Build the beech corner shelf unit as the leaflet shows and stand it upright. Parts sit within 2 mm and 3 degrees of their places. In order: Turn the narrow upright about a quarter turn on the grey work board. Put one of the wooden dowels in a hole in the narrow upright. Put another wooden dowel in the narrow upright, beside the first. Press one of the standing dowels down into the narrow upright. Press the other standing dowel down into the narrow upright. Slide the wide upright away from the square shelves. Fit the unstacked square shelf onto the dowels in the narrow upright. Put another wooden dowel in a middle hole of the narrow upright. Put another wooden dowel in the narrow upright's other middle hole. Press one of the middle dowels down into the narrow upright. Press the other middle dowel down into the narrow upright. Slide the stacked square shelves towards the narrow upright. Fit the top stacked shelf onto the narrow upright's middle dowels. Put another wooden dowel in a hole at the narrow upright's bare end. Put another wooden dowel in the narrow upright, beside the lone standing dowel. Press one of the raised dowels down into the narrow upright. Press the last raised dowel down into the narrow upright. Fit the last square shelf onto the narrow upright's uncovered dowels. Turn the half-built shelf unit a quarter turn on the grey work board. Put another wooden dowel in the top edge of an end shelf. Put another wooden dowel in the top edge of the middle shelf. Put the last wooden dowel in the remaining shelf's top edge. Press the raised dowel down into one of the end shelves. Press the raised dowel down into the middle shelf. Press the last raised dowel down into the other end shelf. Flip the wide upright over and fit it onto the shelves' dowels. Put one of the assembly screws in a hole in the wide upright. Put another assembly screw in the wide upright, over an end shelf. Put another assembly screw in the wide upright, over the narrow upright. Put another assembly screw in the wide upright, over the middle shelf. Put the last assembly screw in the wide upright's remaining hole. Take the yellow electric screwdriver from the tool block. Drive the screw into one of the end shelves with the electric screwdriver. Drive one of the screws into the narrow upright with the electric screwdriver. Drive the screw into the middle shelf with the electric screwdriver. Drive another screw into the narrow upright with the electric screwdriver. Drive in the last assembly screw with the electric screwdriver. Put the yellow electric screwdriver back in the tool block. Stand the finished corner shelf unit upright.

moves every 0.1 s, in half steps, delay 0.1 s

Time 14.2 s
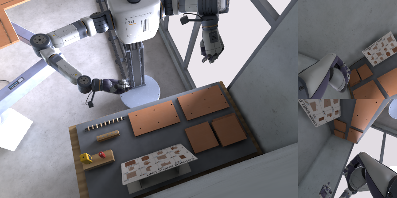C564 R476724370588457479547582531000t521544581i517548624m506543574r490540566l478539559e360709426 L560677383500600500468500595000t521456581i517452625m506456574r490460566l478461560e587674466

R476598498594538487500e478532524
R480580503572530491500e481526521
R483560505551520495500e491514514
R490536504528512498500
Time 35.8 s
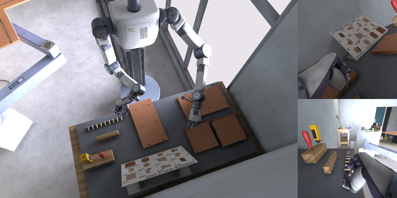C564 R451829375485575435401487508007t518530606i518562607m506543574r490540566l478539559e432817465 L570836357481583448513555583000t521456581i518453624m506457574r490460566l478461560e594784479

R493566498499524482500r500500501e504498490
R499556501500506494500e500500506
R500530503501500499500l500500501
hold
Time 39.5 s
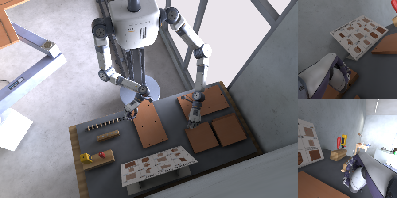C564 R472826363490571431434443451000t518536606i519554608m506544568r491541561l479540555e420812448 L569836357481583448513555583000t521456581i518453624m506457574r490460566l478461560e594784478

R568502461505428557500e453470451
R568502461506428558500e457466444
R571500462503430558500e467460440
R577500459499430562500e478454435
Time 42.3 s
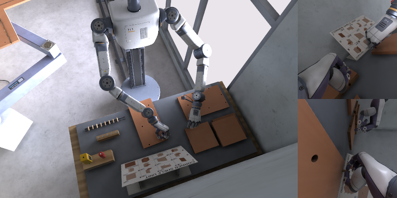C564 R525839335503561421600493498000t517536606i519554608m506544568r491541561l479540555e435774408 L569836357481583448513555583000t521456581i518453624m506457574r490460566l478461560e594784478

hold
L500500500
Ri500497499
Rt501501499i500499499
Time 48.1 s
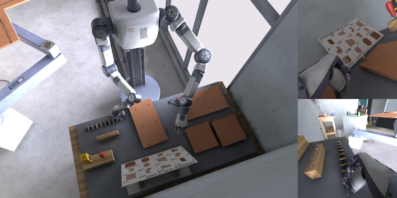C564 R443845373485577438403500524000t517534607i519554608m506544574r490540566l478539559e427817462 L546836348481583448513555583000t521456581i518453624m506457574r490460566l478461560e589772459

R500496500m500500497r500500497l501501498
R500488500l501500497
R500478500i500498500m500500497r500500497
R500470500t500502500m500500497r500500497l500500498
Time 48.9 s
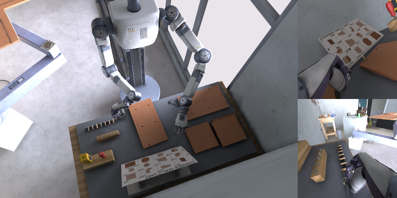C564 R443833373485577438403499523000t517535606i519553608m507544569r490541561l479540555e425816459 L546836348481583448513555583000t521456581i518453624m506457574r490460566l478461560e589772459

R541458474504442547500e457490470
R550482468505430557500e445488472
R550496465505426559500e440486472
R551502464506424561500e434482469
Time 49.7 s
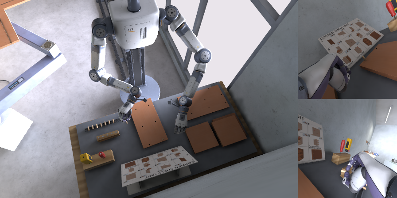C564 R463826360492571430453435440000t517535606i519553608m507544569r490541561l479540555e402807445 L546835348481583448513555583000t521456581i518453624m506457574r490460566l478461560e589772459

R554500464503426561500e444450448
R557500461500428564500
R559502460498430566500
R560502461496430568500
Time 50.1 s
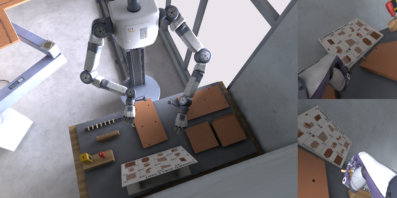C564 R475826352496569428521430432000t517535606i519553608m507544569r490541561l479540555e394797434 L546836348481583448513555583000t521456581i518453624m506457574r490460566l478461560e589772459

R560500461495432566500e490432429
R560498461496432565500e500420422
R563500459496430568500e513406415
R561500460496430568500e533392410
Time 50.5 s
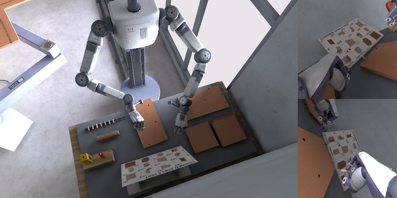C564 R487827345500565424578453460000t517535606i519553608m507544569r490541561l479540555e394781418 L546835348481583448513555583000t521456581i518453624m506457574r490460566l478461560e589772459

R560506444498440558500
R555516419499456542500
R544532419500474525500
R526546441
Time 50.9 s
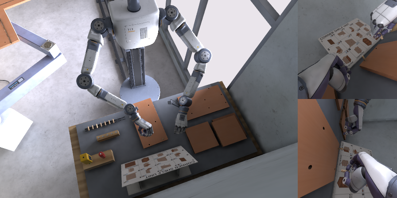C564 R500829331505563422599487496000t517535606i519553608m507544569r490541561l479540555e411765404 L546836348481583448513555583000t521456581i518453624m506457574r490460566l478461560e589772459

R512548475
R502528493
hold
hold
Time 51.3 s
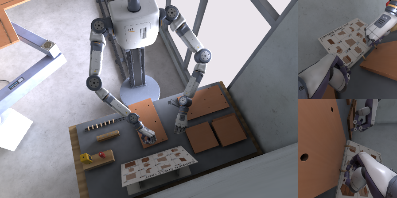C564 R502837326505563422599489498000t517535606i519553608m507544569r490541561l479540555e416770406 L546835348481583448513555583000t521456581i518453624m506457574r490460566l478461560e589772459

hold
hold
R501504501496500501500
R503508503493500501500
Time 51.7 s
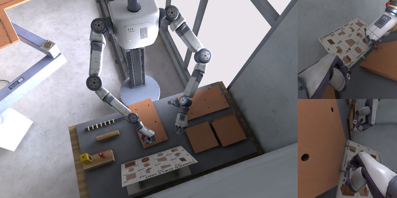C564 R502837326505563422599489498000t517535606i519553608m507544569r490541561l479540555e416771406 L546836348481583448513555583000t521456581i518453624m506457574r490460566l478461560e589772459

R503510503
R500508500497500500500
R500508500
R500508500
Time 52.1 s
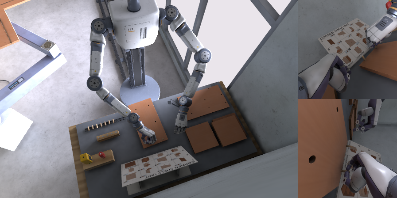C564 R502839326505560420599489498000t517535606i519553608m507544569r490541561l479540555e417775408 L546836348481583448513555583000t521456581i518453624m506457574r490460566l478461560e589772459

R500504500
hold
hold
R500502500
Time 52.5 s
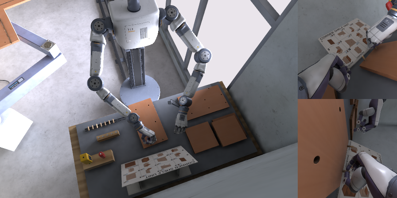C564 R502839326505560420599489498000t517535606i519553608m507544569r490541561l479540555e417775408 L546835348481583448513555583000t521456581i518453624m506457574r490460566l478461560e589772459

R500502500
R500502500
hold
R500502500
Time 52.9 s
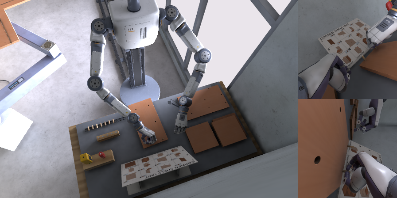C564 R502839326505560420599489498000t517535606i519553608m507544569r490541561l479540555e417775408 L546836348481583448513555583000t521456581i518453624m506457574r490460566l478461560e589772459

hold
hold
hold
hold
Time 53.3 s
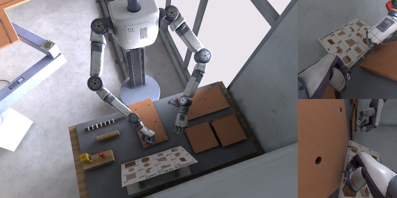C564 R502840326505560420599489498000t517535606i519553608m507544569r490541561l479540555e417775408 L546836348481583448513555583000t521456581i518453624m506457574r490460566l478461560e589772459

hold
hold
Rt500501500i500498499
Rt500501500i500499500
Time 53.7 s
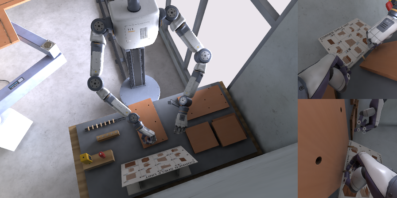C564 R502840326505560420599489498000t517535606i519553608m507544569r490541561l479540555e417775408 L546836348481583448513555583000t521456581i518453624m506457574r490460566l478461560e589772459

Rt500498500i500502500
Rt500496500i500504500
Rt500492501i499510500m500500501r500500501l500500501
Rt500496500i499509500m500500502r500500502l500500502
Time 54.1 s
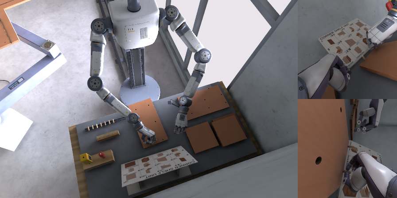C564 R502840326505560420599489498002t517533606i519556608m507544569r490541561l479540555e417775408 L546836348481583448513555583000t521456581i518453624m506457574r490460566l478461560e589772459

Rt500499500m500500504r500499503
Rt500502499m500500504r500499503l500500502
R501496501m500500503r500500502
R500488508i500499499m500500502r500500502l500500501
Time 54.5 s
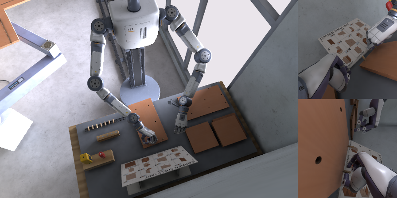C564 R502840326505560420599489498008t517530606i518564608m507544573r490540564l478540558e417775408 L546836348481583448513555583000t521456581i518453624m506457574r490460566l478461560e589772459

R500472517
R498446530l500499501
R497430531501500499500 L499490499
R491432520503502497500 L499470499
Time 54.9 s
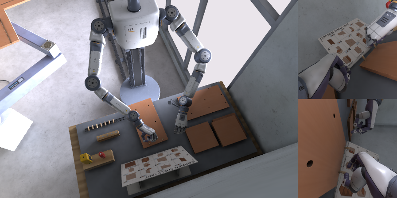C564 R502831331505560420599489498007t517531606i518563607m507543574r490540566l478540559e410767405 L546836348481583448513555583000t521456581i518453624m506457574r490460566l478461560e590771459

R479444504509508492500l501500501 L486456494503496500500
R452458494520520478500e455470499 L462462484508484500500
R427472488529530467500 L440474472514474500500
R407480484535536461500 L423488463518466499500
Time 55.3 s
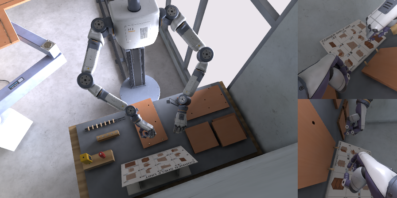C564 R495821332504567426597480487007t517531606i518563607m507544574r490540566l479539560e400761405 L541828346484585450507552585000t521456581i518453624m506457574r490460566l478461560e587758449

R397482486539540457500 L413496459520460497500e395450412
R394482486542542454500 L428510469518466496500
R397484486542542454500 L454520481511478497500
R396484484542544454500 L478520491506488500500
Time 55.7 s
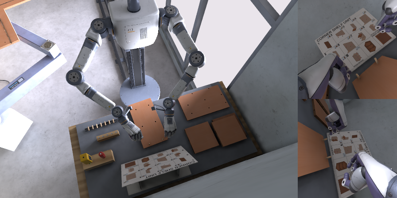C564 R474818329509584446578461452007t517531606i518563607m507544574r490540566l479539560e385760411 L527829338496591458486541590000t521456581i518453624m506457574r490460566l478461560e569753436

R398486487540542455500
R410486487535538461500e454470522 L500502500
R428488492527530471500e467470515
R459494495517516483500
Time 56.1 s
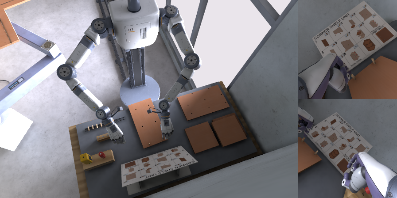C564 R455815327524591466548459422007t517531606i518563607m507544574r490540566l479539560e375754416 L525831338497591459483540590000t521456581i518453624m506457574r490460566l478461560e567754435

R484500498
hold
hold
hold
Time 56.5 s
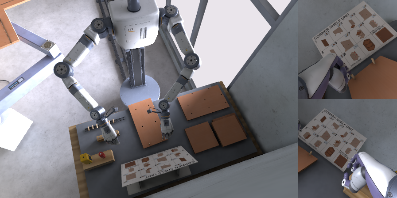C564 R451815326527592470542461418007t517531606i518563607m507544574r490540566l479539560e374753417 L525831338497591459483540590000t521456581i518453624m506457574r490460566l478461560e567754435

hold
R500498500
hold
hold
